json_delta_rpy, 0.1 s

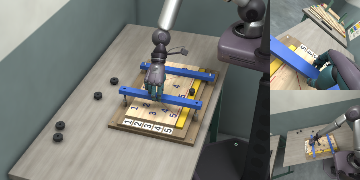R 278 431 99, -4 -1 -100, -22 98 0, 29, tips 17 22 125, 21 66 127, 3 65 125, -10 40 66, -21 39 59. Base. Camera -345 1691 1148, 41 -70 -59, -87 -49 -2

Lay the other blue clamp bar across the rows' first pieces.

{"arm": {"position": {"x": 0.0, "y": -0.1, "z": -2.0}, "grip": 0.14}}
